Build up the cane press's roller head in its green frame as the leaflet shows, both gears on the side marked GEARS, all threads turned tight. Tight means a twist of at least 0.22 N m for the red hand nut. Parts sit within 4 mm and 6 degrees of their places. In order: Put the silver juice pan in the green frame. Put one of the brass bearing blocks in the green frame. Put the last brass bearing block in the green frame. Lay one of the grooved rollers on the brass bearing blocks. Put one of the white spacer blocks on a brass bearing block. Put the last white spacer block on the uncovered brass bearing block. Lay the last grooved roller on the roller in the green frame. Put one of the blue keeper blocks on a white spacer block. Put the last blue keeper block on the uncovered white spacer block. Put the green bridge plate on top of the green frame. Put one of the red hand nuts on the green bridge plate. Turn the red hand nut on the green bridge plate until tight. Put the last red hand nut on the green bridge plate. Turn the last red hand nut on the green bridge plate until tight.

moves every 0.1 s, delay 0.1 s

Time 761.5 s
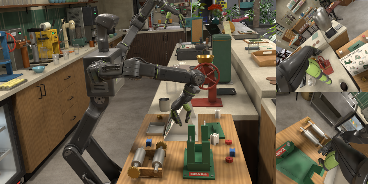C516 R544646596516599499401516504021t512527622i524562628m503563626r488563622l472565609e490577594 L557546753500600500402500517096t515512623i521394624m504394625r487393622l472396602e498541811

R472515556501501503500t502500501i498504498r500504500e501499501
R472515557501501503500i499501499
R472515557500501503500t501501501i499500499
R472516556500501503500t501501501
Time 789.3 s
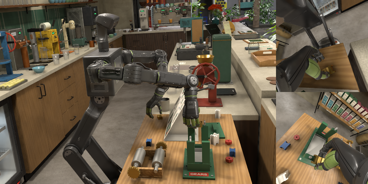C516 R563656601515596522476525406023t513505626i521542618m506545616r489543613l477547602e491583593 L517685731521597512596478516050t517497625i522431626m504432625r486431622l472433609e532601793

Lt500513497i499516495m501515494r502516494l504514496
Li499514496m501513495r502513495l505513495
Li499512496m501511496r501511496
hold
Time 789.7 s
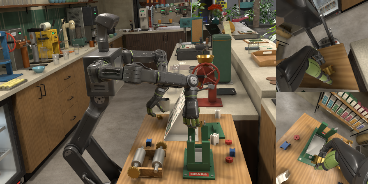C516 R563656601515596522476525406023t513505626i521542618m506545616r489543613l477547602e491582593 L517685731521597512596478516046t517514623i521453620m505453617r489453614l477452604e532601793

hold
Li500501499
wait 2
R498509501 L500507500
R499520501e506508504 L501515499
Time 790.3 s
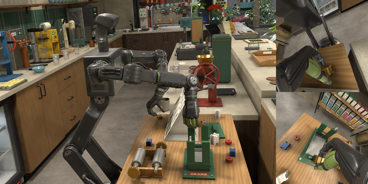C516 R563656601515596522476525406023t513505626i521542618m506545616r489543613l477547602e491582593 L517685731521597512596478516043t517514622i520457618m505456616r489456613l477453603e532601793

R499532501e508511506 L501518499
R499537501e509518506 L501516500
R499538501e508520506 L499509501
R499534500 L499502501
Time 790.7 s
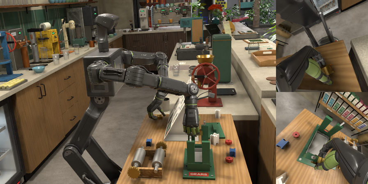C516 R563669601515596522476525406023t513505626i521542618m506545616r489543613l477547602e493588595 L518692730521597512596478516043t517514622i520457618m505456616r489456613l477453603e532606791

R498525500
R498514501
R498505501 Lm500499500
hold
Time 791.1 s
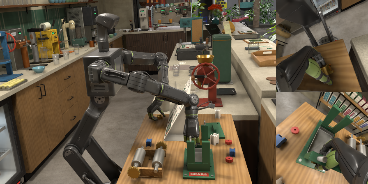C516 R563681601515596522476525406023t513505626i521542618m506545616r489543613l477547602e495594597 L518693731521597512596478516043t517514622i520457618m505456616r489456613l477453603e532606791

hold
Lt499480502
Lt499478502
Lt499479501
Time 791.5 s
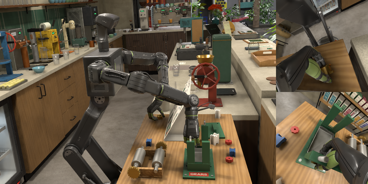C516 R563681601515596522476525406023t513505626i521542618m506545616r489543613l477547602e495594597 L518693731521597511596478516028t516499625i520457618m505455616r489456613l477453603e532606791

Lt500480498
Lt500480498m500501500
Lt499479499
Lt498480500i499504498m500504498
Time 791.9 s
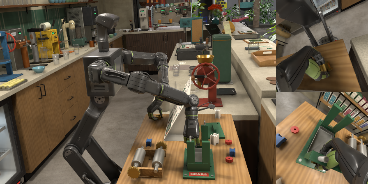C516 R563681601515596522476525406023t513505626i521542618m506545616r489543613l477547602e495594597 L518692731521597511596477516023t517492624i521454619m505453617r489456613l477453603e532606791

Lt497482501i499507497m500506497
Lt497483501i499509496m501508495
Lt496483501i500511495m501510494
hold
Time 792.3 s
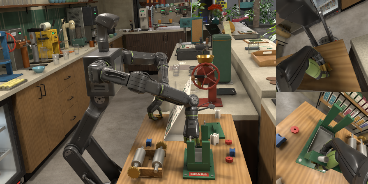C516 R563681601515596522476525406023t513505626i521542618m506545616r489543613l477547602e495594597 L518692731521597511596478516024t516493626i521456619m504454617r489456613l477453603e532606791

hold
Rt502502501i500514507m499509507r499518506l496519506 L499491500
R499497501t502511501i500508505m499510508r499517509l496516507 L499478500
R498490501t503527499i499499500m499506505r499507507l497505505 L500464500e501478506
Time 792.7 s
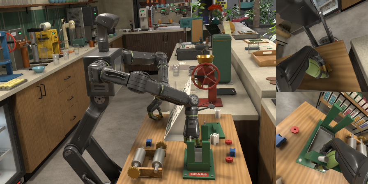C516 R563681601515596522476525406029t514506627i521551623m505551622r488557619l473560608e495594597 L518688730521597511596478516024t514495626i520457619m504455617r489456613l477453603e532603792

R498479500t502532497i499489495m499499500 L499456500e500475508
R498466498t502527496m500496498r500495500 L499461500e499479507
R498456498t502526489i500495500m500495500r499499501l499497501 L498472500e499486504
R499450500t498493499i501526506m500518503r500511500l500514500 L499485501e500493500
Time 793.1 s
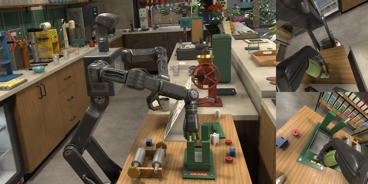C516 R563671601515596522476525406000t516533625i520542619m504550621r487554622l472556609e494590595 L518674731521597511596477516024t514495626i520457619m504455617r489456613l477453603e532596794

R499449501t499483500i501532505m500526503r501518500l500521500 Le501496498
R499451502m500523502l501519499
R500452501t500489501i500514501m500512501r501510500l501511499
R499463501r500507500 L499499500
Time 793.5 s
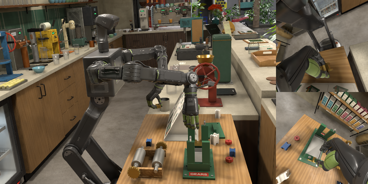C516 R563647601515596522476525406041t515518624i521574625m504575625r488572622l472577610e489579593 L518672731521597511596478516024t514495626i520457619m504455617r489456613l477453603e532593794

R499475501
R499487501
R499495500
hold
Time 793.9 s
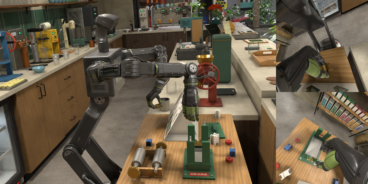C516 R563641601515596522476525406044t515517624i521576626m504576625r488577622l473578609e489576593 L518672731521597512596478516024t514495626i520457619m504455617r489456613l477453603e532593794

R499499501
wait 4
R499499501
hold
R499499501
hold
B500498499
B501492496
B503484492
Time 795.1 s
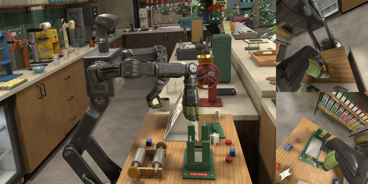C516 R563641600515596522476525406044t515517624i521576626m504576625r488577622l473578609e488576592 L518672730521597511596478515024t514495626i520457619m504455617r489456613l477453603e533593793

B504475488
B506466484
B507459480
B507453477
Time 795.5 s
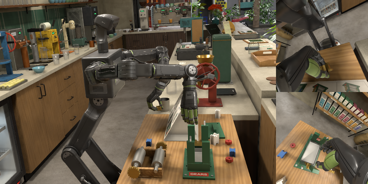C516 R560640587516597521473524407044t515517624i521576626m504576625r488577622l473578609e485576581 L519672718521597510597478512024t514495626i520457619m504455617r489456613l477453603e535593781

B507448474
B508443472
B509440471
B509438470
